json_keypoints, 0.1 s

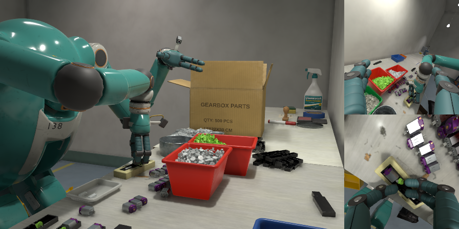R 366 34 26, -5 -1 -100, 68 -73 -3, 12, tips 0 -15 129, 12 14 131, -12 14 130. L 406 271 316, 56 -82 -7, -78 -56 27, 126, tips 0 75 145, 12 -74 147, -12 -74 147. Camera 816 -807 316, -37 91 -16, 93 38 0
{"right": {"points": [372.6, 35.5, 145.5, 355.4, 46.2, 26.1, 377.3, 22.7, 25.2], "thumb": [0.0, -15.2, 129.2], "index": [11.5, 14.0, 130.6], "middle": [-11.5, 14.0, 130.3]}, "left": {"points": [337.9, 369.8, 324.0, 348.3, 230.1, 335.1, 462.9, 312.0, 296.2], "thumb": [0.0, 75.2, 145.4], "index": [11.5, -74.1, 146.5], "middle": [-11.5, -74.1, 146.5]}}

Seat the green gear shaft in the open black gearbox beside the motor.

{"right": {"points": [370.9, 34.2, 153.7, 353.7, 45.0, 34.4, 375.7, 21.5, 33.4], "thumb": [0.0, -15.3, 129.1], "index": [11.5, 14.6, 131.0], "middle": [-11.5, 13.9, 130.5]}}
